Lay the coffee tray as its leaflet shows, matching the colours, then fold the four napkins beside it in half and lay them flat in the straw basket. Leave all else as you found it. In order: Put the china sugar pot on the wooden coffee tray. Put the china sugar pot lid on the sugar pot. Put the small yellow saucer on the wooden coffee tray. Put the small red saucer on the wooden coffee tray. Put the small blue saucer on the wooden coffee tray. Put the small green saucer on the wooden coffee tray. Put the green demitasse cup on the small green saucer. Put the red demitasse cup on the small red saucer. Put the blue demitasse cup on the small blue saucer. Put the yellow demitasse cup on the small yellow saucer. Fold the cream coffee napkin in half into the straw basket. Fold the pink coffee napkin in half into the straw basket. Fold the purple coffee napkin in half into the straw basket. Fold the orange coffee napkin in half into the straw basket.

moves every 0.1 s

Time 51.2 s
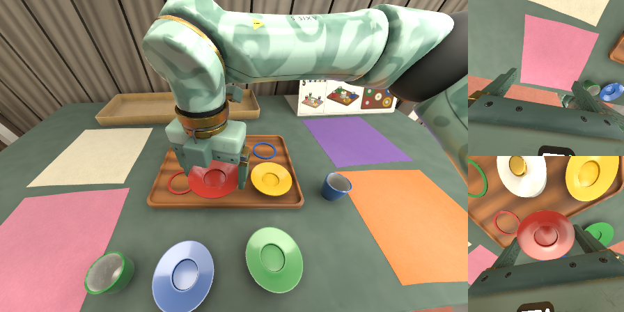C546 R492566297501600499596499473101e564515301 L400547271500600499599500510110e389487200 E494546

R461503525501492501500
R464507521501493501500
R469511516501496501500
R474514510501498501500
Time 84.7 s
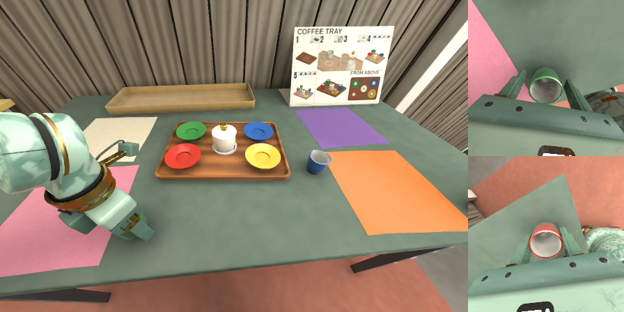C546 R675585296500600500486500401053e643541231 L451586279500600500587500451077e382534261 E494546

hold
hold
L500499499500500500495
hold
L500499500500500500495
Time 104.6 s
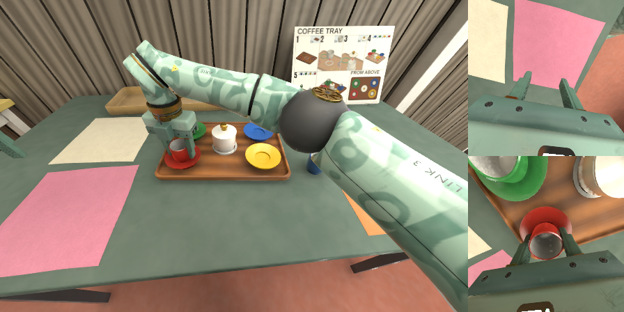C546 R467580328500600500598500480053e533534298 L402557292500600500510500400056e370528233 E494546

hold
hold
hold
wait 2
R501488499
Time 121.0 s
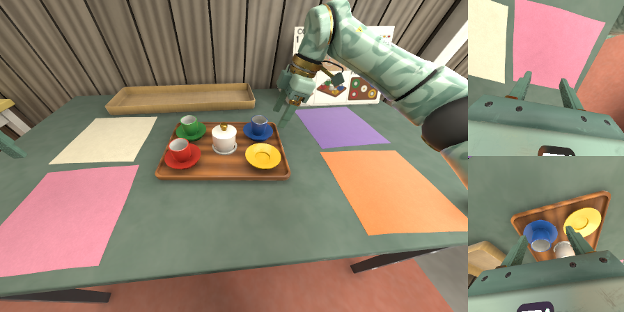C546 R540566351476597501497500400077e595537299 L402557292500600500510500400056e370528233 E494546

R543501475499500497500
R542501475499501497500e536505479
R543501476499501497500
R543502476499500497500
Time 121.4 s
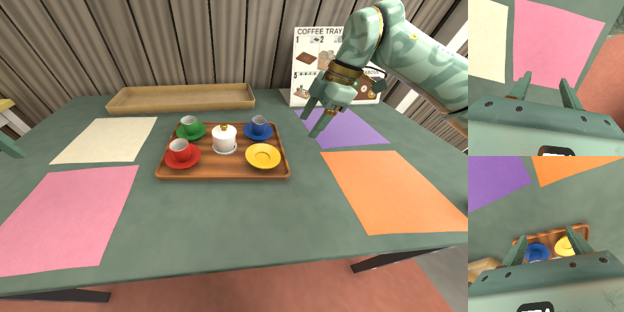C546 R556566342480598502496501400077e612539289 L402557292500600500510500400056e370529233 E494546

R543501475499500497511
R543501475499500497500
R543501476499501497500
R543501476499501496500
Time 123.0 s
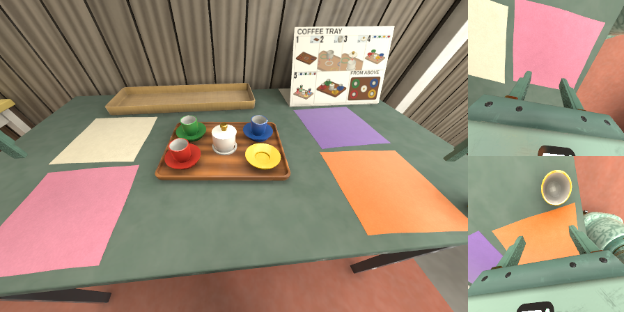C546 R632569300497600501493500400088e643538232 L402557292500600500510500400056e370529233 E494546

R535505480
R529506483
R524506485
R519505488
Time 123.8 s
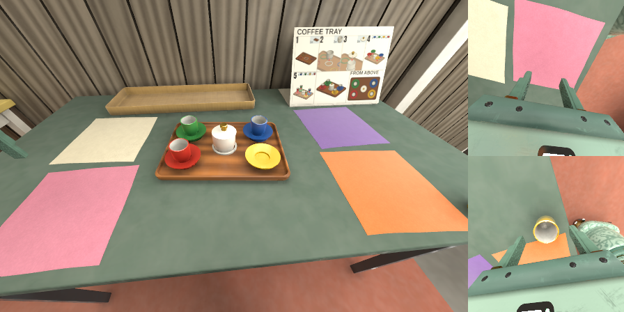C546 R649573290499600500492500400088e643539220 L402557292500600500510500400056e370529233 E494546

hold
R500501499
R500505500
R500511500500500499494
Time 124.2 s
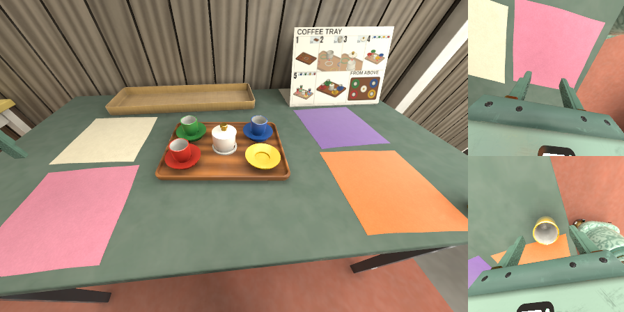C546 R649574290499600500492500400088e643539220 L402557292500600500510500400056e370529233 E494546

R500515499
R501517499500500500495
R500516499
R500514499
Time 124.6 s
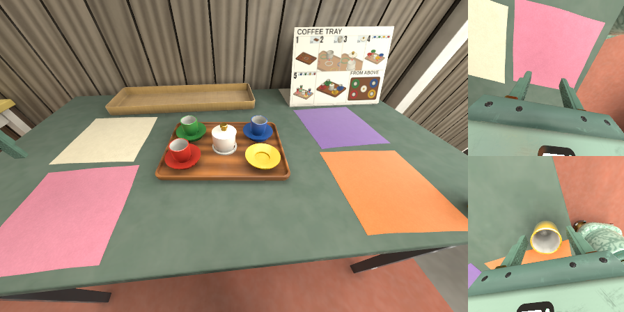C546 R649582290500600500492500400077e643540219 L402557292500600500510500400056e370529233 E494546

R500511499
R500509499
hold
hold
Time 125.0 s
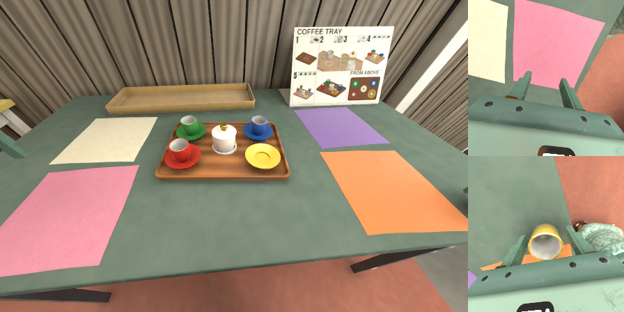C546 R649586290500600500492500400077e643541218 L402557292500600500510500400056e370529233 E494546

hold
R500500500500500500494
hold
R500500500500500500494
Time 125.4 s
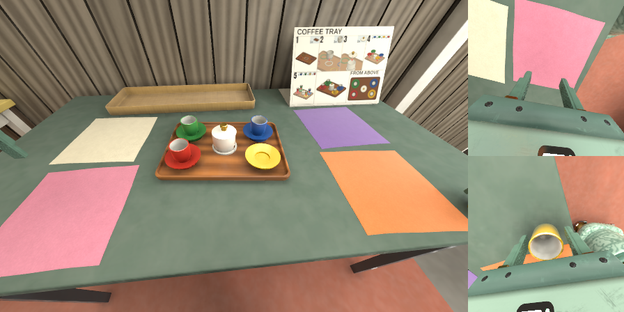C546 R649586290500600500492500400065e643541218 L402557292500600500510500400056e370529233 E494546

hold
R500499499500500500494
hold
R500499499500500500494
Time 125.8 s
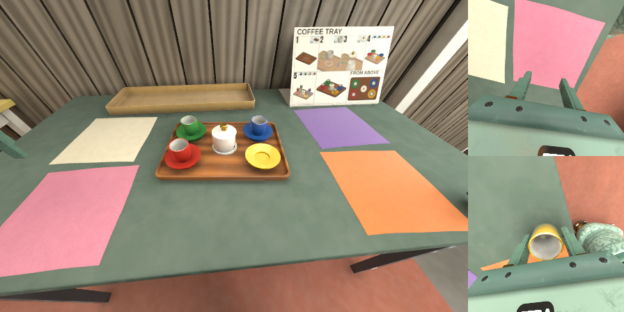C546 R649586290500600500492500400054e643541218 L402557292500600500510500400056e370529233 E494546

hold
R500500500500500500494
hold
R500500500500500500494
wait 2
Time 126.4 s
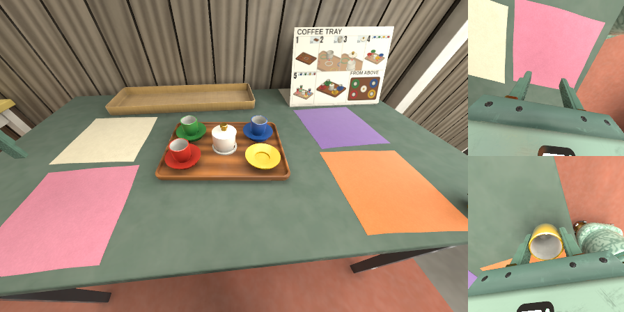C546 R649586290500600499492499400053e643540218 L402557292500600500510500400056e370529233 E494546

R499492500
R496484501
R486486504500497499500
R476491507500493499500
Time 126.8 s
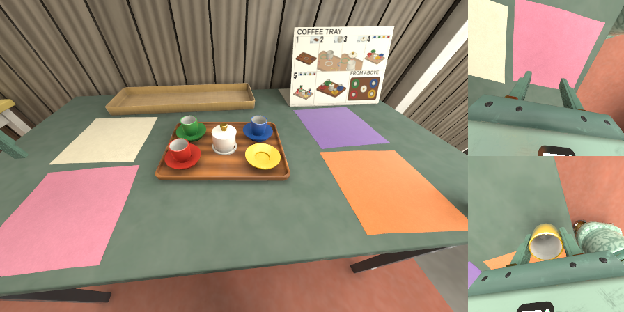C546 R646581291500600500494500400053e643539219 L402557292500600500510500400056e370529233 E494546

R470496509500491500500
R467499510500490501500e501503513
R467499510500490501500e501504514
R467499510500491501500
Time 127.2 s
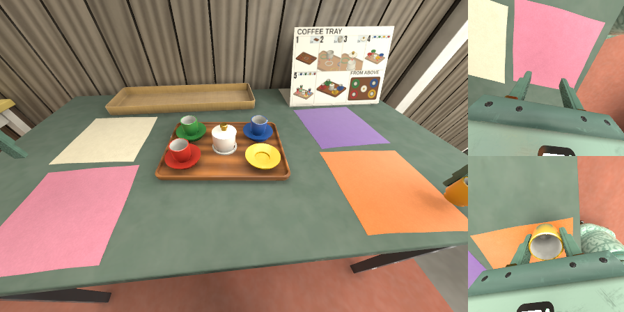C546 R632580295501600500509500400053e643540225 L402557292500600500510500400056e370529233 E494546

R466499510500491500500
R466500510500490500500
R467499510500490501500
R468499510500491501500
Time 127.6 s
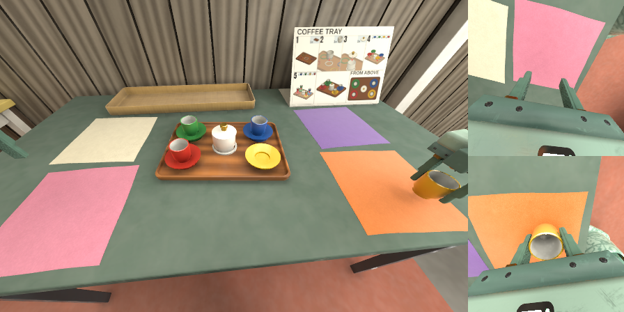C546 R617580300501600500523500403053e643539234 L402557292500600500510500400056e370529233 E494546

R467499510500491500500
R467500510500491500500
R467500510500491501500
R467499510500491501500
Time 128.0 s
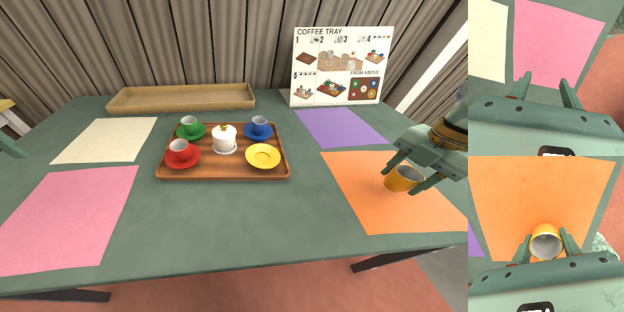C546 R604580304501600499535499406053e641538245 L402557292500600500510500400056e370529233 E494546

R467499510501490500500
R467499510501490500500
R467499510500491501500
R467499510500491501500e487496529
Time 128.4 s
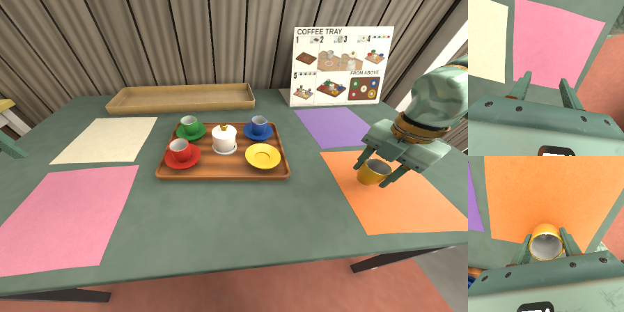C546 R587580309501600500550499413053e637538258 L402557292500600500510500400056e370529233 E494546

R467497510500490500500
R467495510500490500500
R468494510500491501500
R468492510500491501500
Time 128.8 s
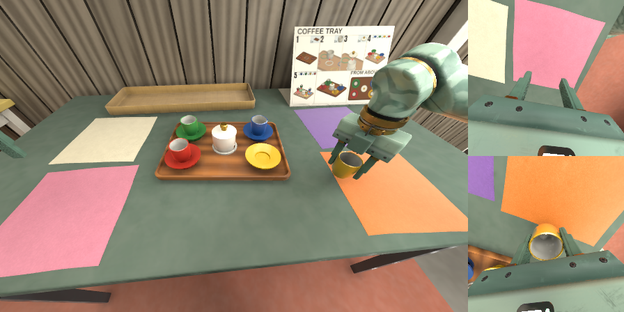C546 R573578314501600499562499422053e630536271 L402557292500600500510500400056e370528233 E494546

R468491510501490500500
R468491510501490500500
R468491510500490501500
R468492510500490501500
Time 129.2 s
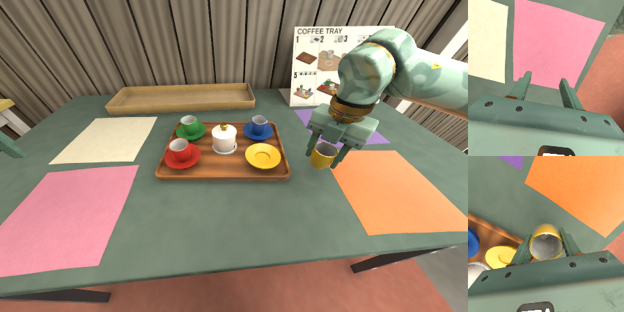C546 R558575319501600500573499432053e619533283 L402557292500600500510500400056e370528233 E494546

R467494509501492500500
R466496509501493500500
R467498509500494500500
R468499509500494501500
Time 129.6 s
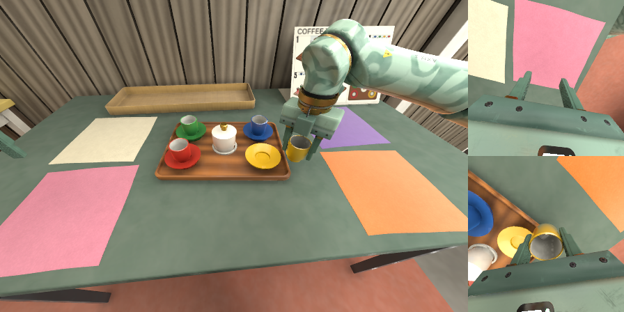C546 R543573323501600500581499441053e607531292 L402557292500600500510500400056e370528233 E494546

R469499509501494501500
R472499508501495500500
R476499506500496500500
R479500505500496501500
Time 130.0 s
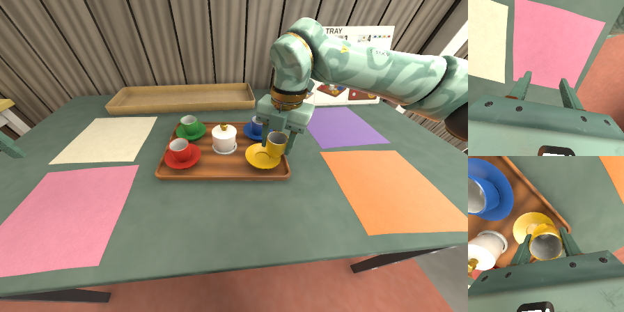C546 R531573326501600500585499447053e596530298 L402557292500600500510500400056e370528233 E494546

R483500504501497501500
R488499503501498500500
R494498502
R498499500
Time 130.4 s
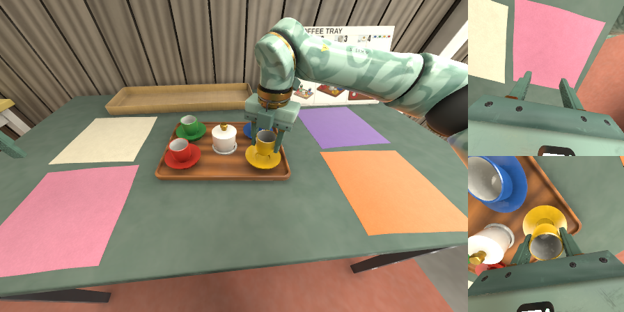C546 R525573328501600500587499450053e591529300 L402557292500600500510500400056e370528233 E494546

hold
hold
R500502499
R500506499499499501500
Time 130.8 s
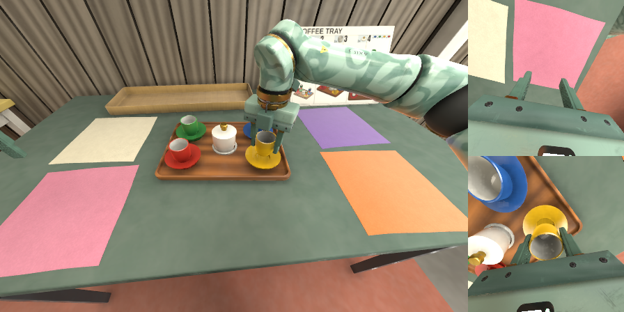C546 R525574328501600500587499451053e591530300 L402557292500600500510500400056e370528233 E494546

R500508500
R500509500
R500509499
R500507499
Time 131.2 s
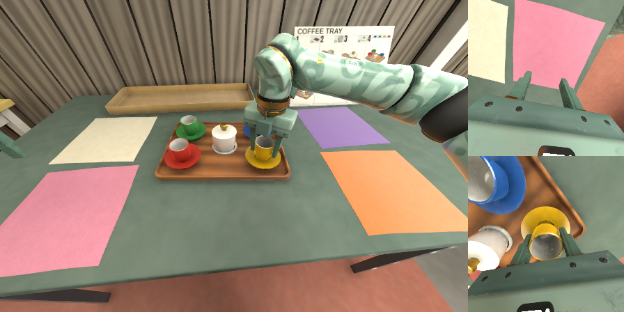C546 R525578328500600500587500451053e591532300 L402557292500600500510500400056e370528233 E494546

R500505499
R500504499
R500502499
hold
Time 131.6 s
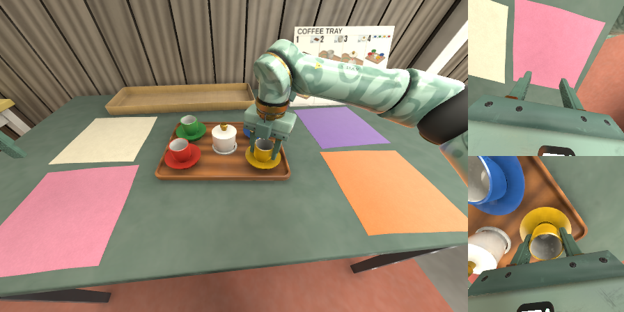C546 R525580328500600500587500451053e591534300 L402557292500600500510500400056e370528233 E494546

hold
R501500499500500500527
hold
R500499500
hold
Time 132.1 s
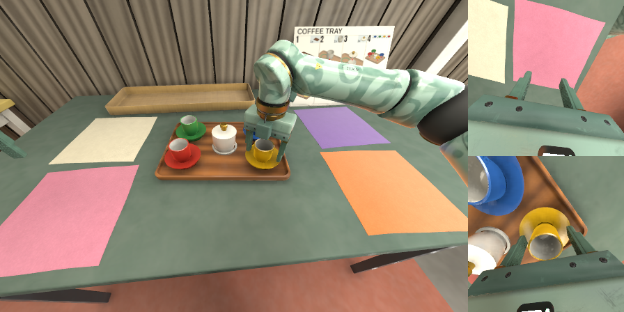C546 R525580328500600500587500451080e591534300 L402557292500600500510500400056e370528233 E494546

hold
hold
R500488499 L507499507
R500476499 L515500516500500500495
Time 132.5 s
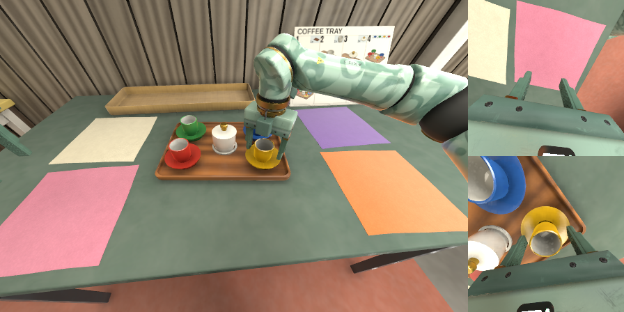C546 R525576328500600500587500451080e591532300 L404557295500600500510500400056e370528235 E494546

R501466500 L522500524
R500460501e495479498 L525499529500500500495
R496461503500501500500 L528499531
R493466505500503500494 L529499531501500499495
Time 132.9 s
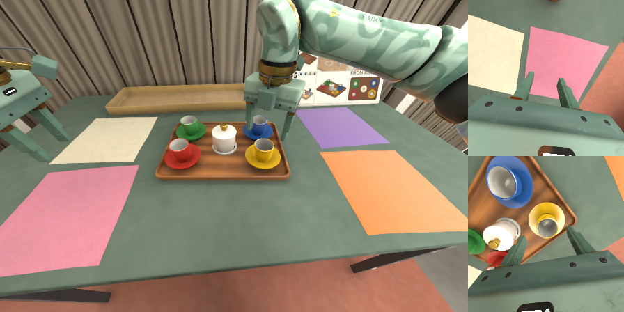C546 R524560329500600500587500450080e589523300 L415557308500600499510499400042e376525249 E494546

R491477506500509500500 L525500528
R490489507500514500495 L520500523501501500500
R488495508501516500500 L518499520
R487497509501517500495 L518499519501501500500
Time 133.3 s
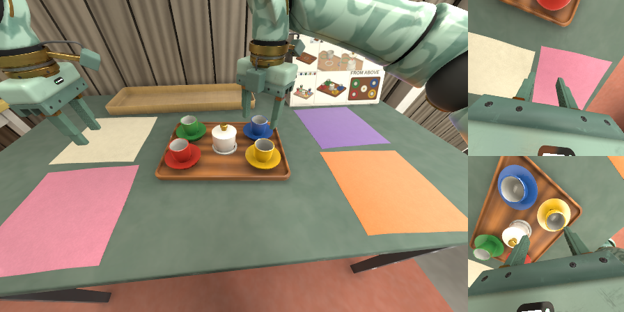C546 R519555333500600500574500433064e582519300 L424557318500600500509500400042e384523261 E494546

R486499510500516500500 L517499519
R485500511500516500495 L517499520500501499497
R485500511501517500500 L518499520500501499497
R485499510501517500495 L518500520501501500500
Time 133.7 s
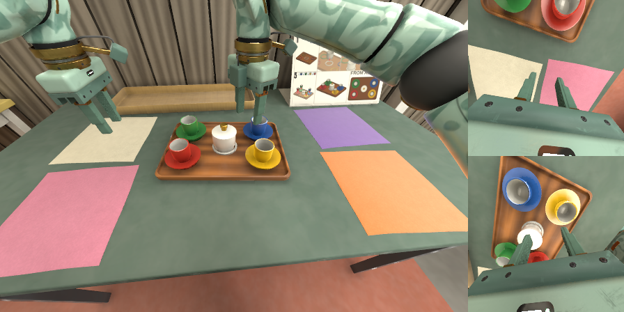C546 R512555338500600499555500416054e574519302 L432557327500600499507499400039e392522269 E494546

R485499510501516500500 L518500519
R484500511501516500500 L518499519501501500500
R484500511501516500500 L518499520
R485499510501516500494 L517500520500501500500
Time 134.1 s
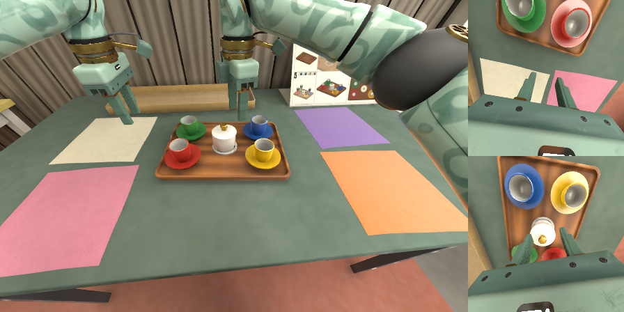C546 R505556343500600499532500405048e564519302 L439557337500600500506500400039e401522277 E494546

R486499510501515500500 L516500518
R487499509501513500494 L515499516
R489499507501511501500 L513499513
R491499506501510501500 L511499511501501500500
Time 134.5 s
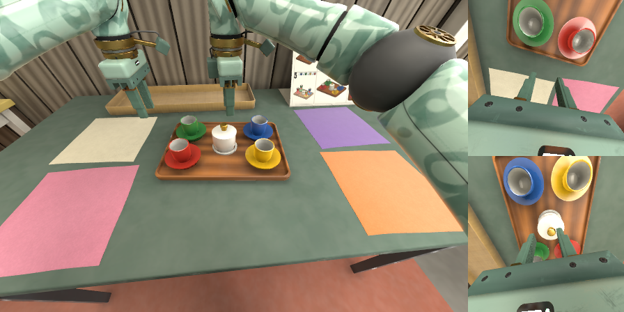C546 R500556347499600500513500401042e555519302 L445557344500600499505499400039e411522283 E494546

R493500505501508500500 L509499509
R494500504500506500500 L507499507
R496499502500503500500
R499498500501501500500
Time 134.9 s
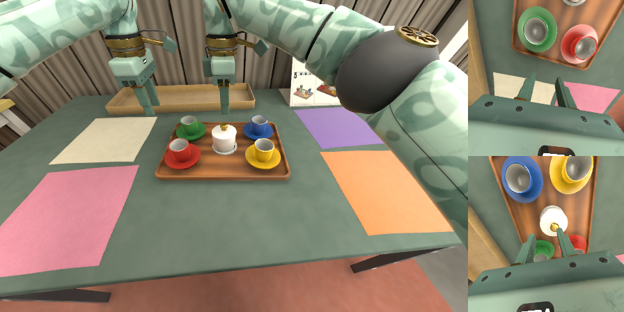C546 R498556348499600500505500400042e550519301 L448557346500600500505500400039e415522285 E494546

L500499499
hold
hold
B501504500
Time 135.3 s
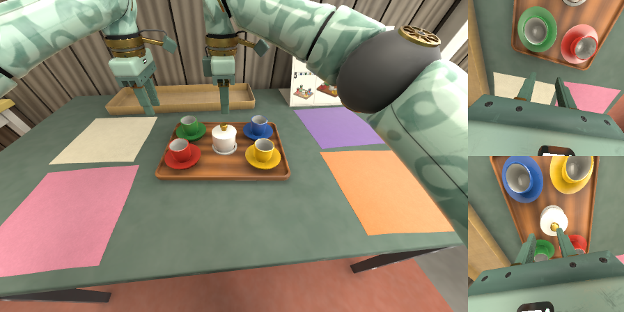C546 R498556348499600500505501400042e550519301 L448557346500600500505500400039e415522285 E494546

B503511500
B505518500
B506526500
B508533500
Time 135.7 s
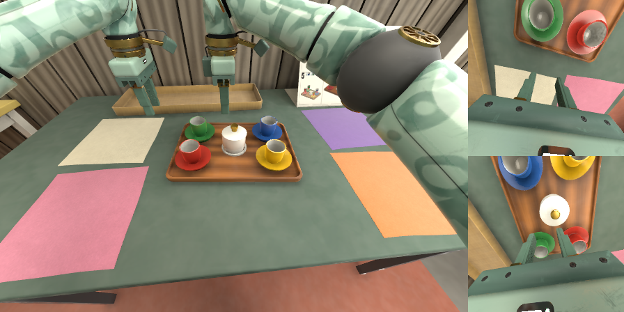C546 R498556348499600500505500400042e552519301 L448557346499600500505500400039e417522285 E494546

B510538500
L499500500 B511542500
B512547500
B513550500
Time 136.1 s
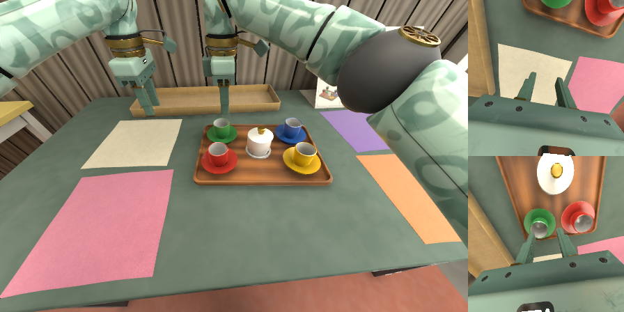C546 R498556348499600500505500400042e550519301 L448557346500600500505500400039e415522285 E494546

B514552500
B513552500
B513551500
B513549500
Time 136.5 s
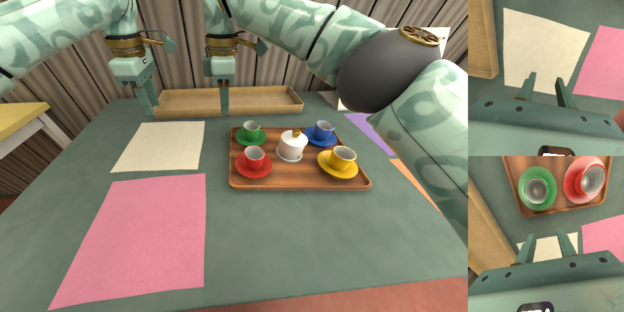C546 R498555348499600501505501400042e553519300 L448557346500600500505500400039e418522285 E494546

B512545500
R501500499 B511541500
B509536500
B507530500
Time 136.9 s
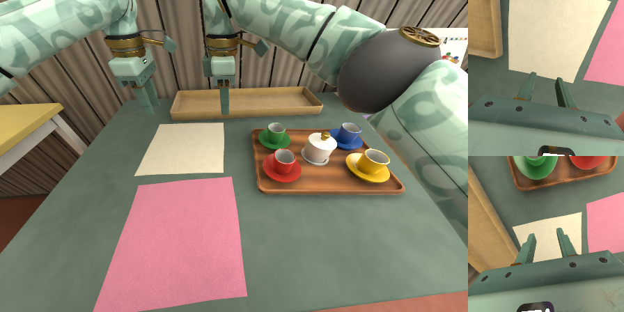C546 R498556348499600500505500400042e551519301 L448557346500600500505500400039e415522285 E494546

B506524500
B504516500
B502508500
hold
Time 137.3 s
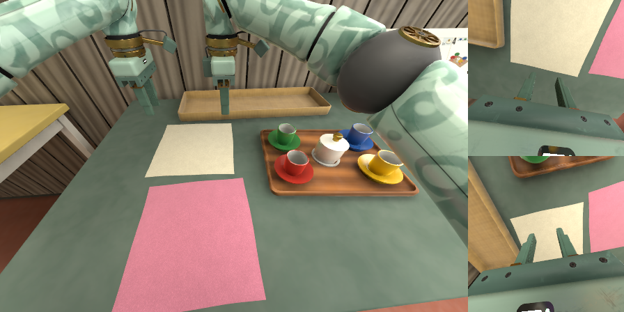C546 R498556348499600500505500400042e551519301 L448557346500600500505500400039e415522285 E494546

hold
hold
hold
R500507499 L499507499
R500516499 L499516499
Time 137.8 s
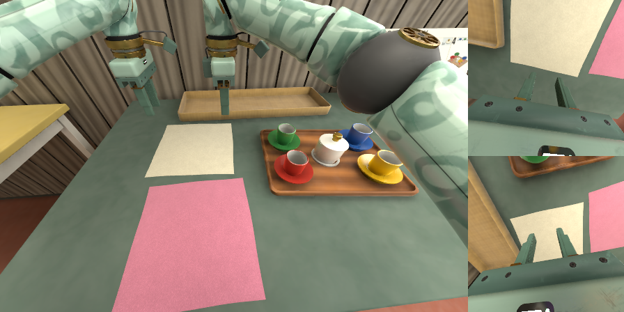C546 R498556348499600501505501400042e551520301 L448558346500600500505500400039e415523285 E494546

R499524499 L498524499
R499529499 L497528499
R499532498 L497531498
R499532498 L498532498
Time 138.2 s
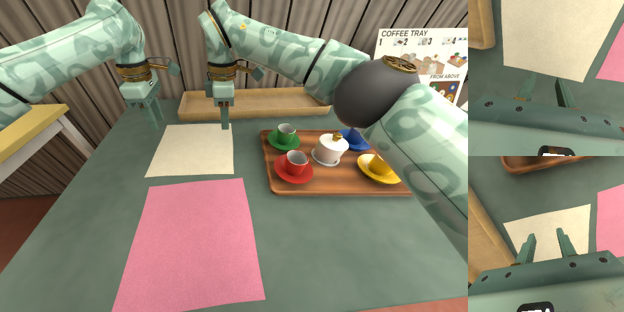C546 R497570348499600501505501400042e554528303 L446571346500600500505500400039e411531285 E494546

R499530499 L499531499
R499528499 L499528499
R500524499 L499524499
R500520499 L499520499
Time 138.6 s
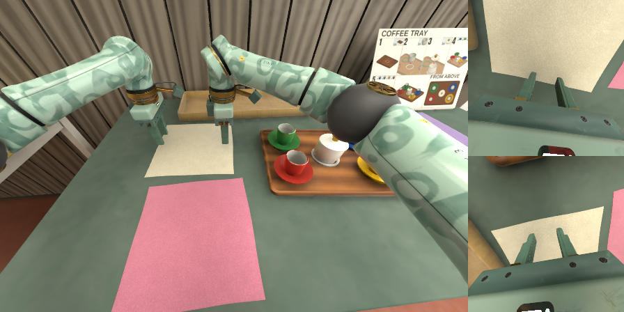C546 R497582348500600500505500400042e555536304 L446584346499600500505500400039e409539284 E494546

R500515499 L500515499
R500512499 L500511499
R500506499 L500506499
hold
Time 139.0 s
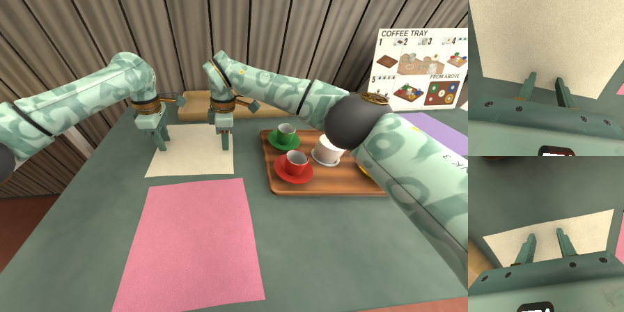C546 R497588348500600500505500400042e556539304 L446590345499600500504500400039e409542284 E494546

R500499499
hold
hold
R500501500 L501501499499499499500
R501503500 L501503499
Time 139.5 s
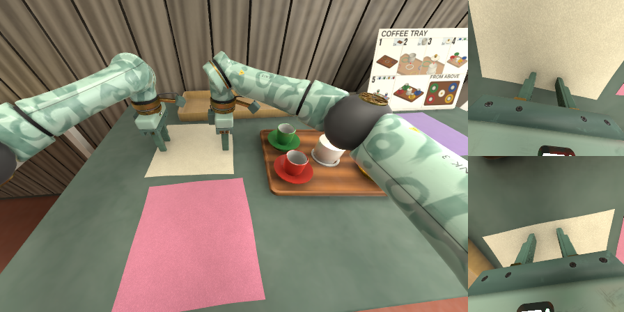C546 R497589348499600500505501400042e555539304 L446590345500600499505499400039e409542284 E494546

R501503500 L500504499
R501503500499500499497 L500503498
hold
L500503499
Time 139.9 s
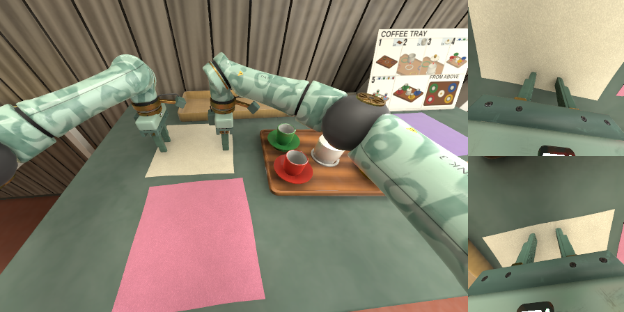C546 R497589348500600500505500400039e555540305 L446591346500600499505499400039e409543284 E494546

R501503499500500500500
hold
hold
hold
R501502500499500500495 L500502499500500500495
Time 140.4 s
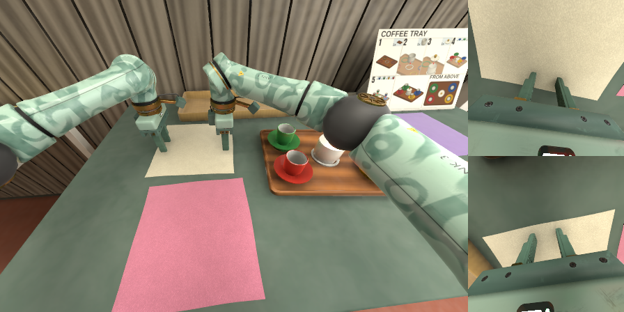C546 R497589348500600501505501400039e555540305 L446591346500600499505499400039e409543285 E494546

hold
R500502499500500500495 L500502499500500500495
hold
R500502499499500499496 L500502500500500500497
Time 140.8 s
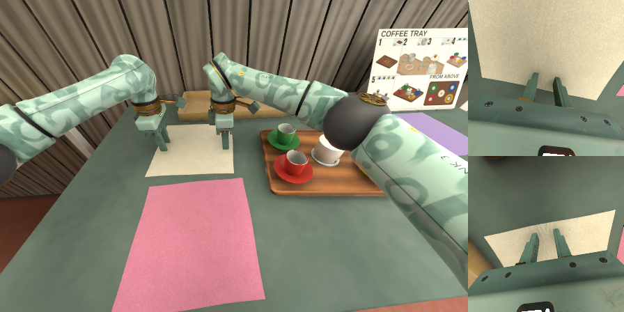C546 R497589348500600501505501400030e555540305 L446591345500600499505499400030e409543284 E494546

hold
hold
hold
R501502499500500500495 L500502500500500500495
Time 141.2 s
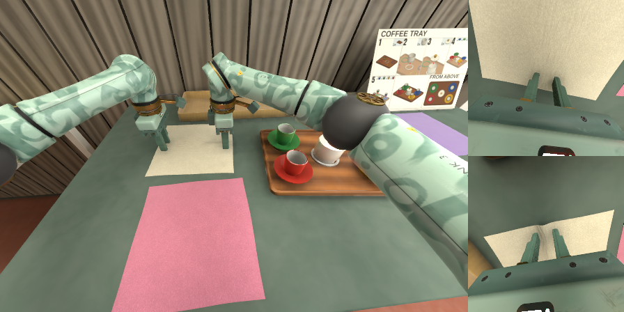C546 R497589348500600500505500400027e554539305 L446591345500600499505499400028e409543284 E494546

hold
L500502499500500500497
hold
hold
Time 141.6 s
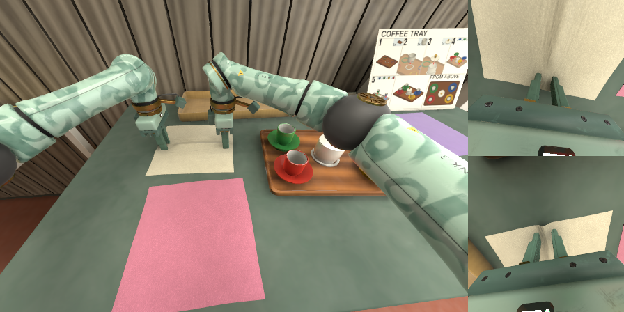C546 R497589348500600501505501400022e555539305 L446591345500600499505499400020e409543284 E494546

R500502499499500500495 L500502499499500500495
hold
R500502500500500500497
hold
